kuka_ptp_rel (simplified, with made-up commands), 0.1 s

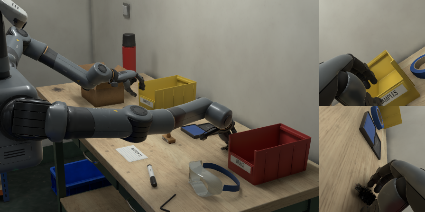R joints 75 20 -59 32 88 -37 -63, 841 -95 19, 51 -14 -85, 36 93 7, 40, tips 17 19 124, 26 76 124, 6 74 124, -13 41 66. L joints 91 90 -121 98 -13 -27 130, 693 413 115, 53 10 -84, -83 -14 -54, 28, tips 17 -25 124, 25 -69 125, 6 -69 125, -13 -40 66. Torso joints 643. Camera -155 -1353 729, 45 83 -33, 88 -48 1

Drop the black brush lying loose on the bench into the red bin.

R: GRIP(31.1)
R: SET_thumb({thumb_x 0.0, thumb_y 1.2, thumb_z 0.0})
R: SET_middle({middle_x 0.0, middle_y -1.4, middle_z 0.0})
L: PTP_REL {A1 0.05, A2 -0.01, A3 -0.03, A4 0.05, A5 0.07, A6 -0.05, A7 -0.07}
